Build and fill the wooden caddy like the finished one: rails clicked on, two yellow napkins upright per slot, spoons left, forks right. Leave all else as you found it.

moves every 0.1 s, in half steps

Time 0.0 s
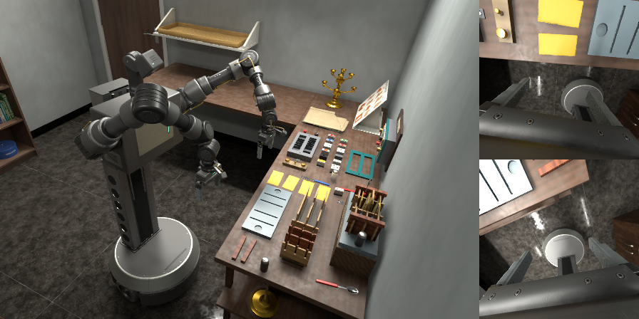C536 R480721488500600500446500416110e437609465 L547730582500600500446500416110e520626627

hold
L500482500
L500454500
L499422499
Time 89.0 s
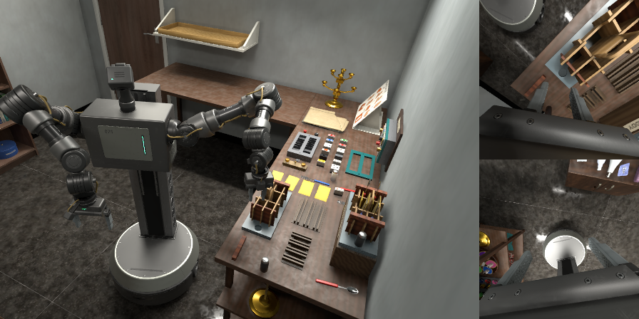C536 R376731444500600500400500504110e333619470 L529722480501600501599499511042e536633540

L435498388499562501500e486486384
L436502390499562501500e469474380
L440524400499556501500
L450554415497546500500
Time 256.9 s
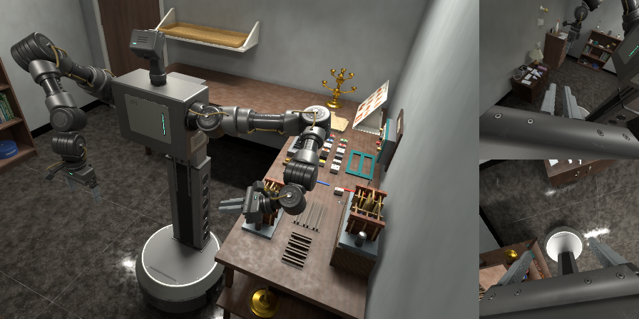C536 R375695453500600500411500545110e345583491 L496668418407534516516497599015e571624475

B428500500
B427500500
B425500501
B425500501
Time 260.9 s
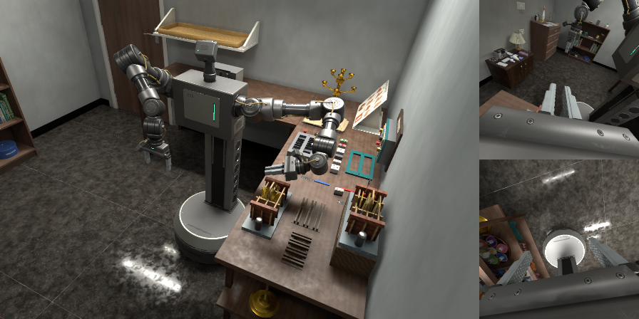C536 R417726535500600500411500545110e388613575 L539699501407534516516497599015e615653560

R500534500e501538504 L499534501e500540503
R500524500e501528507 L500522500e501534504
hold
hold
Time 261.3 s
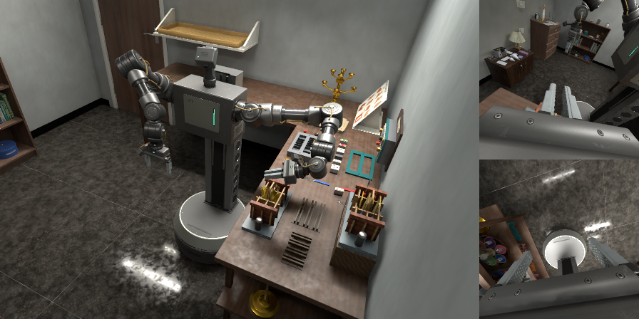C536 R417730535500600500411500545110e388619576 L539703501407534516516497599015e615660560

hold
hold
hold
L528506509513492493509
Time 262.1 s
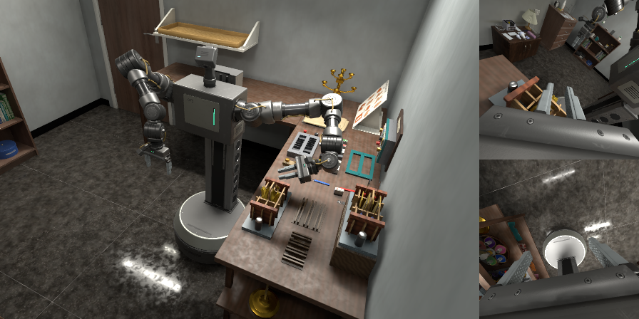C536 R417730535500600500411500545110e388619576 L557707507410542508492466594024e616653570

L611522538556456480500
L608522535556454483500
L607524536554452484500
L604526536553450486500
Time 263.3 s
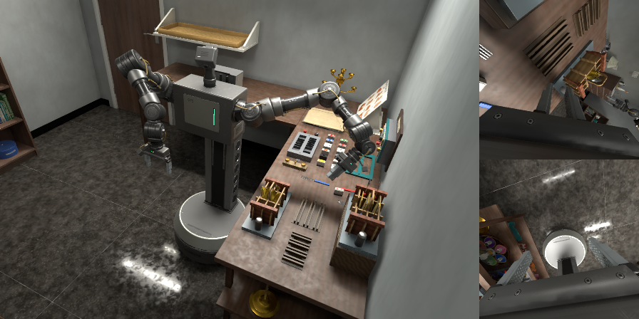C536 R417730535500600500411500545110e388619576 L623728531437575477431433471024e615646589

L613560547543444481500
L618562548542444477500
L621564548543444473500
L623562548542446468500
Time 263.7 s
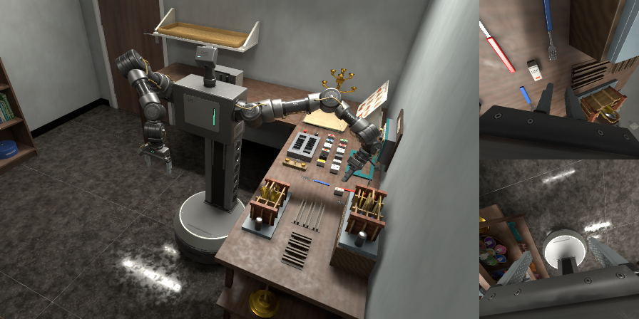C536 R417730535500600500411500545110e388619576 L647740541459589481443458429024e617652584

L623560548540450464500
L622554544538452461500
L615544537535458461500
L593532525528468465500
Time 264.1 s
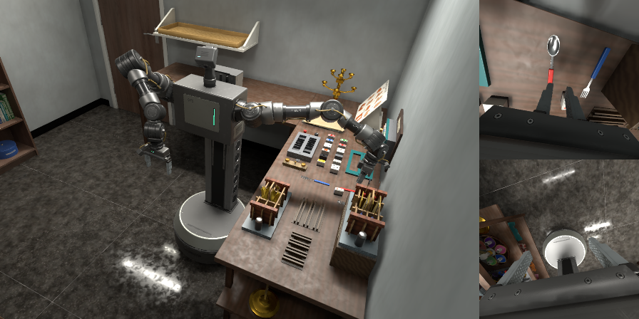C536 R417730535500600500411500545110e388619576 L671750550486599496464491407024e618661574

L565520513519480474500
L532510505
L511504500503498494500
L501500499
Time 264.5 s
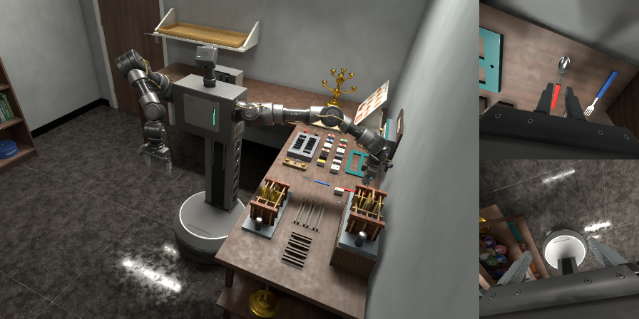C536 R417730535500600500411500545110e388619576 L677752552495600502470500405024e618665569

hold
hold
hold
hold
L499522499
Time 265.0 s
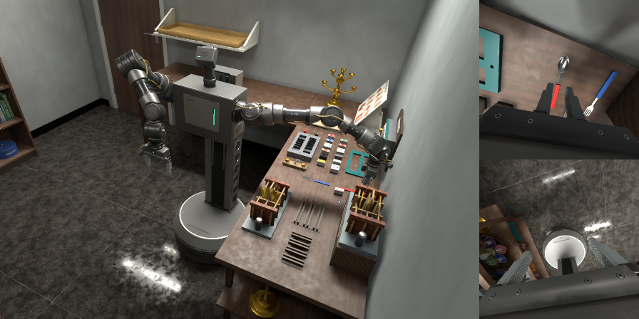C536 R417730535500600500411500545110e388619576 L677752551495600502470500405024e618665569

L497544497500498500500
L496560496
L499560499
L499552499
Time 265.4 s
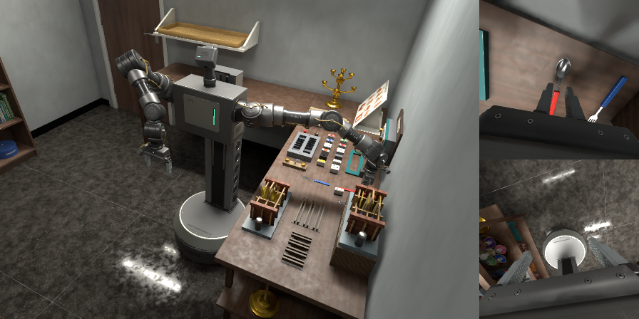C536 R417730535500600500411500545110e388619576 L676762551495600502471500404024e619672569

L500540500
L499522501
hold
hold
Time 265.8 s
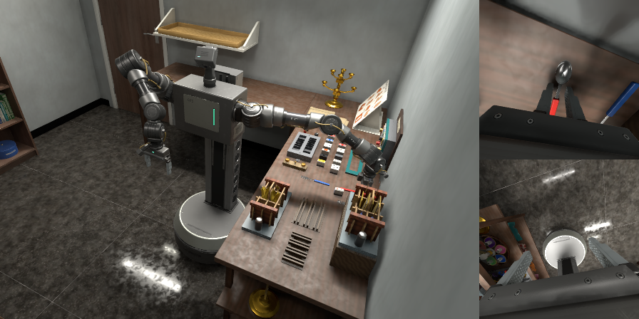C536 R417730535500600500411500545110e388619576 L676767551495600502471500404024e619676568

L500502500500500500476
hold
hold
hold
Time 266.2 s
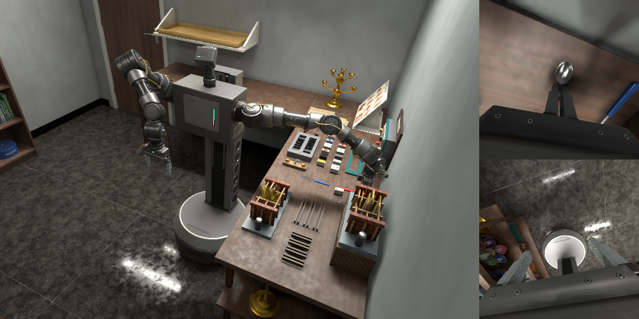C536 R417730535500600500411500545110e388619576 L676767551495600502471500404005e619676568

hold
hold
L500478500
L500450500
L500416503e498434513
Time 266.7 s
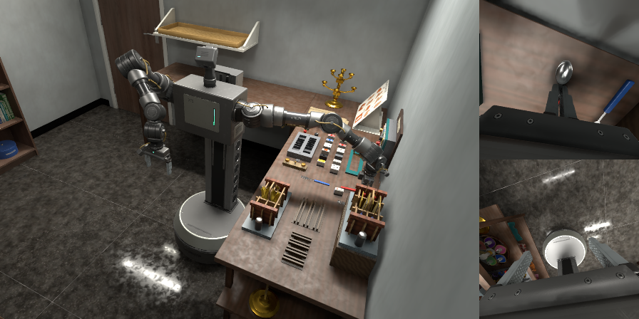C536 R417730535500600500411500545110e389619576 L677763551495600502471500404005e619673569

L497392503
L497372503500502500500
L499364501
L500366500
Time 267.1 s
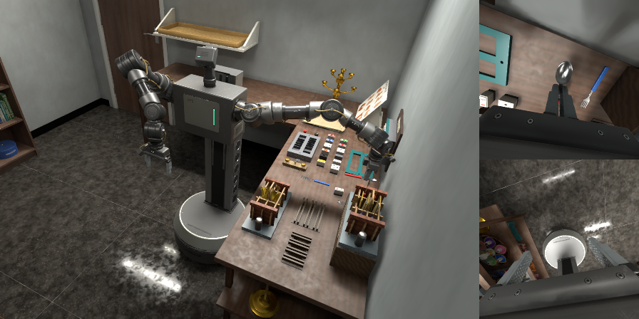C536 R417730535500600500411500545110e389619576 L676739551496600502470500405005e617656570

L500378500
L500404500
L499434501
L499468501
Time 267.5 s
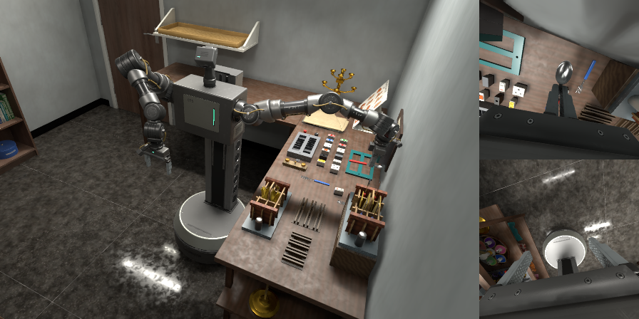C536 R417730535500600500411500545110e389619576 L676719551495600502470500405005e613646566

hold
hold
hold
hold
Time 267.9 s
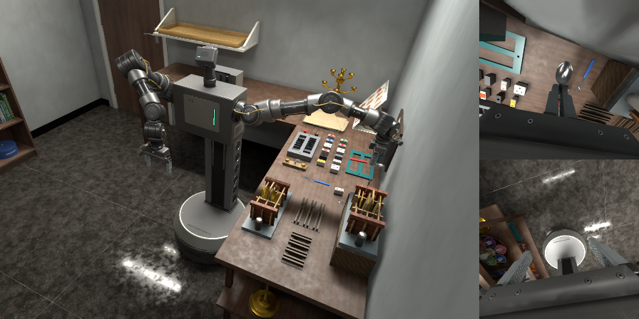C536 R417730535500600500411500545110e388619576 L676718551495600502470500405005e612645566

L500476500
L500448500
L501412501
L499392501
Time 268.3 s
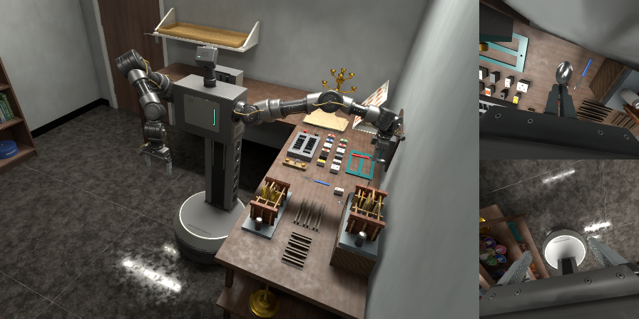C536 R417730535500600500411500545110e389619576 L677709551495600502470500405005e610642564

L499388501e479466481
L499400501
L500424503
L500450500
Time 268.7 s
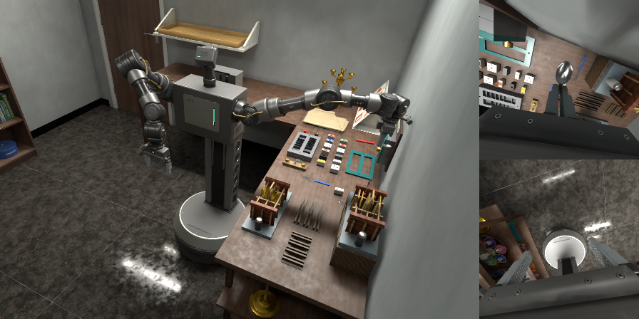C536 R417730535500600500411500545110e389619576 L676688551495600502470500405005e607637560

L500476500
hold
hold
hold
R499498501 L499498501
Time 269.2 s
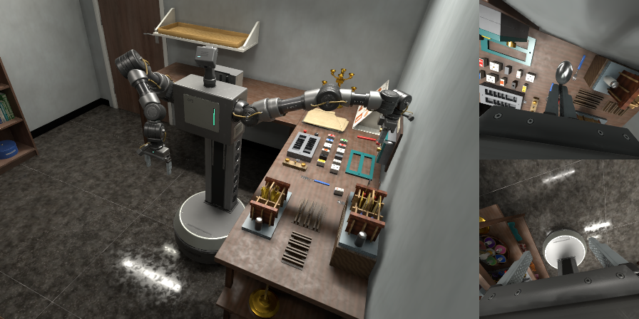C536 R417730535500600500411500545110e389619576 L676685551495600501470500405005e607637560

R500490500e500490500 L500490500e500490500
R500480500e500480500 L500478500e500478500
R500468500e501466499 L499466501e500466500
R499458501e500458500 L499458501e500458500
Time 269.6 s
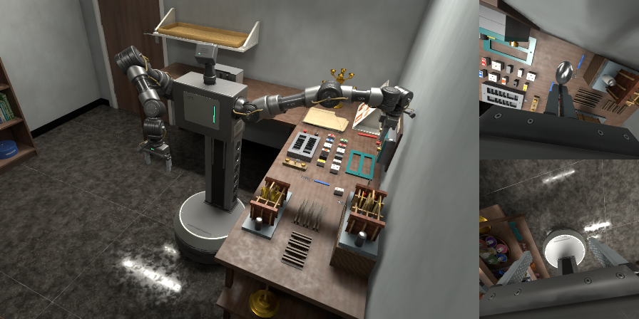C536 R417725535500600500411500545110e389615576 L676680551495600501470500405005e607633560

R499448501e500450503 L499448501e500454500
R499444501e498450504 L500444500e500454500
R500446500e498450504 L500446500e500454500
R500452500e500454500 L500452500e500456500
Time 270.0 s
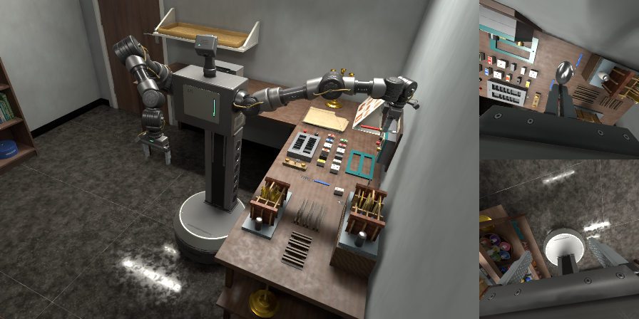C536 R417714535500600500411500545110e388605577 L676670551495600501470500405005e606623560

R500456500e501456499 L500454500e500454500
R500456500e501456499 L500454500e500456500
R500458500e501456499 L499456501e500456500
R500456500e500456500 L499456501e500456500
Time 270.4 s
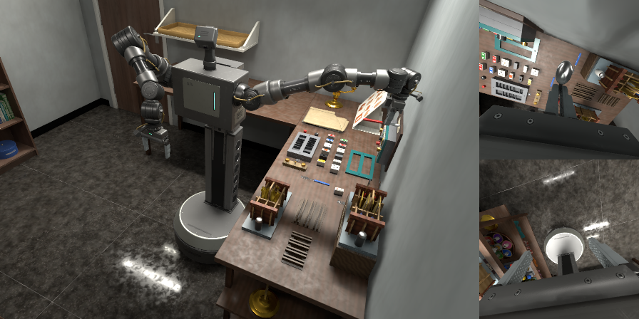C536 R417705535500600500411500545110e389595577 L676661551495600501470500405005e607614560

R499454501e500456500 L499454501e500456500
R499456501e500456500 L500456500e500456500
R500458500e500456500 L500456500e500456500
R500458500e500458500 L500456500e500456500
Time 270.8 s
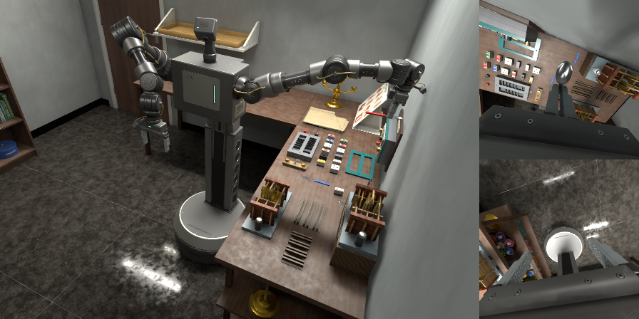C536 R417696535500600500411500545110e389586577 L676652551495600502470500405005e607605560

R500458500e499458499 L499458501e500456500
R499456501e500456500 L499458501e500456500
R499456501e500456500 L499454501e500456500
R500456500e500456500 L500454500e500458500
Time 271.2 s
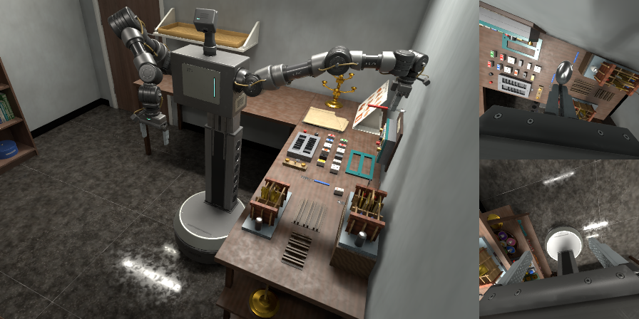C536 R417688535500600500411500545110e389578577 L676643551495600501470500405005e606596560

R500458500e500458500 L500456500e500456500
R500458500e500458500 L500458500e500458500
R500462500e500460497 L499460501e500458500
R499468501e500464494 L499468501e500458500
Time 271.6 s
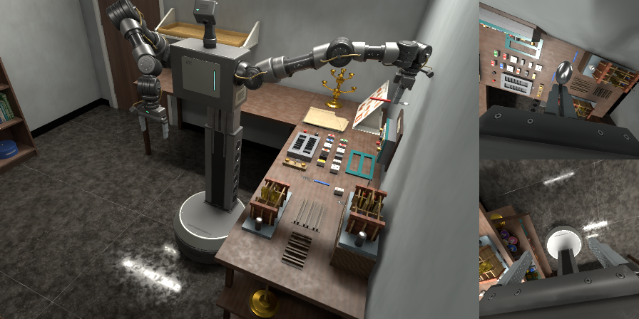C536 R417679535500600500411500545110e389569577 L676634551495600501470500405005e607588560

R499478501e500474494 L500478500e501466501
hold
hold
R500498500
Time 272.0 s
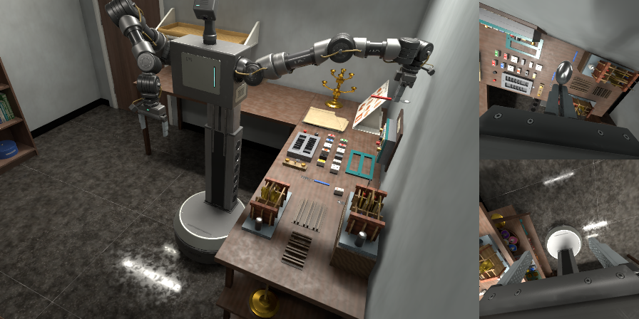C536 R417678535500600500411500545110e388566576 L676633551495600501470500405005e607583560

L499496501
hold
hold
B497500503
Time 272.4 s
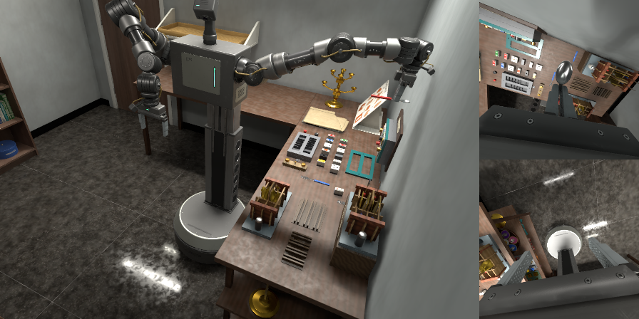C536 R417677535500600500411500545110e388566576 L676633551495600501470500405005e606583560

B487500512
B471499527
L507500510 B456498541
R511490514 L514502523 B446498550
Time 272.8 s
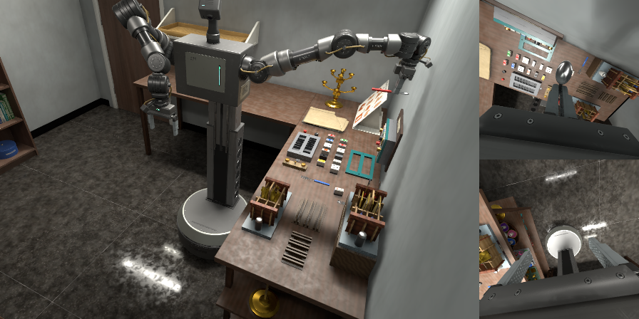C536 R430678541501600501407500538110e397566579 L687632578496600502478501403005e615583578

B441497552
R503496509 B442497552
B450498545
B463499532
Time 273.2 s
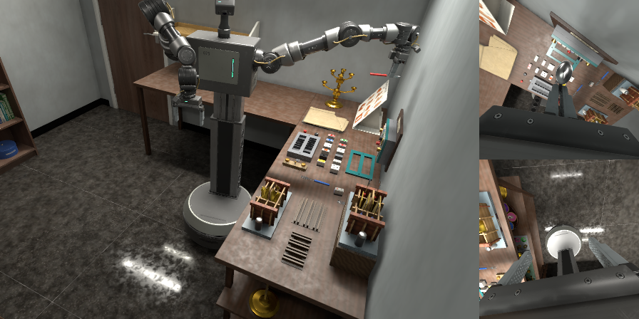C536 R453677559500600499403500525110e414566590 L703633632495600499491499400005e631584620

B479500518
R492506488 L492496483
R493504490 L495498483
hold
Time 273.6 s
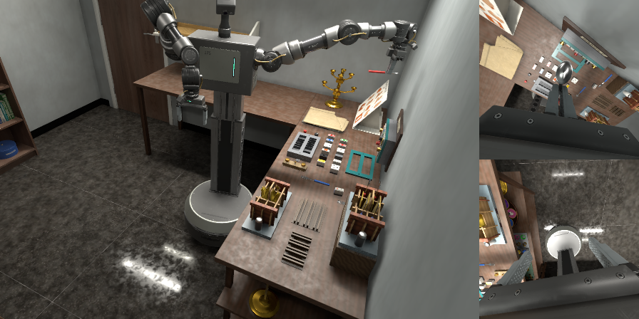C536 R455678560500600500403500523110e418566593 L703633637495600500493500400005e633583630

hold
hold
hold
hold
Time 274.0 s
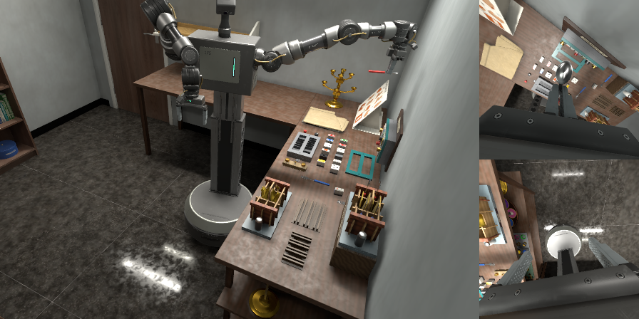C536 R455677560500600500403500523110e418566593 L703633638495600500493500400005e633583630

hold
hold
hold
L476508484490508510500
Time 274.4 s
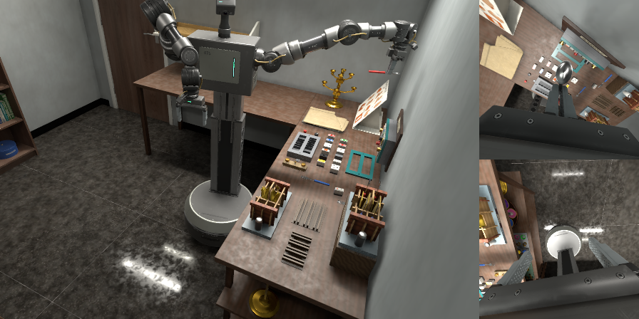C536 R455677560500600500403500523110e418566593 L703633637495600500493500400005e633583630

L450520465481518521500
L422528439471532530500
L403530421465540536500
L390526411461548537500
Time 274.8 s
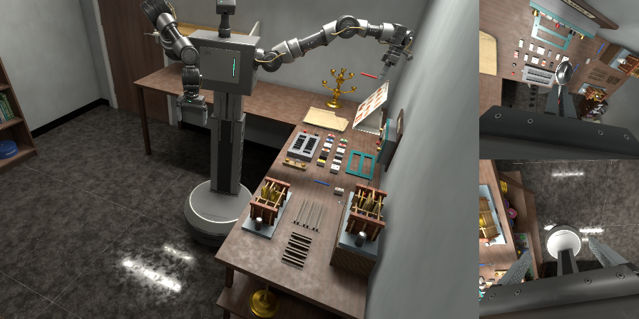C536 R455677560500600500403500523110e418566593 L687639624472595484473476407005e630578632

L385522411462550536500
L385518417464554532500
L384518419465556527500
L383518424465558525500
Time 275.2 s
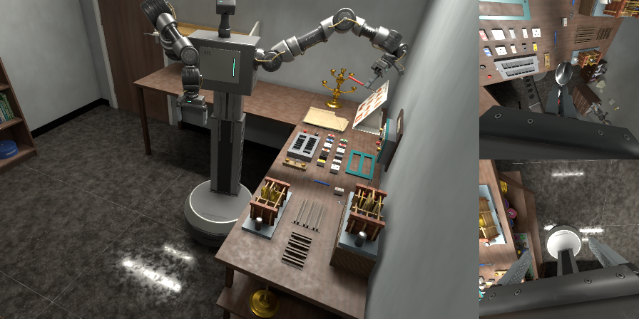C536 R455677560500600500403500523110e418566593 L664643607446581478450447431005e627573635

L383520427466558522500
L383522429464560520500
L384524434464562518500
L385530441463562516500
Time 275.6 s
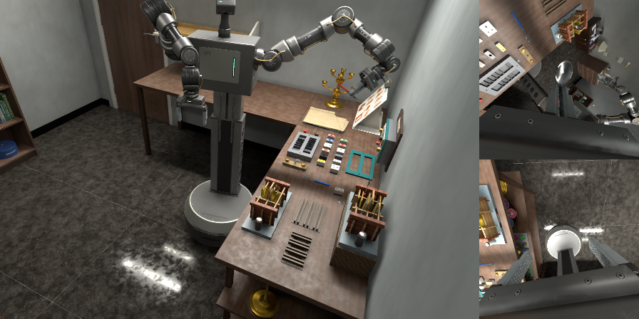C536 R455677560500600500403500523110e418566593 L640647593428568487437428472005e627572636

L387534442461560515500
L391540444460558510500
L391546444457558510500
L392552442454554510500e519534474
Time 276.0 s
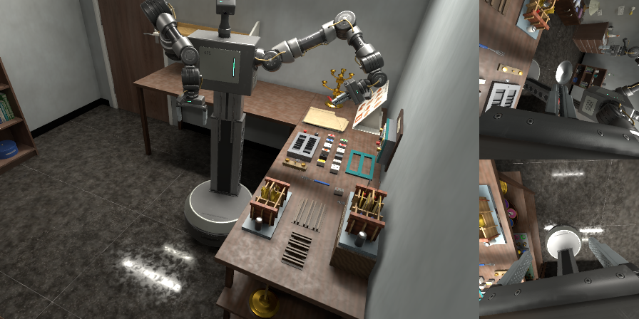C536 R455677560500600500403500523110e418566593 L621655583421561500439422513005e630577634

L394554441453550509500e519540465
L395558440450546509500
L397560438447542509500
L397560435447536509500
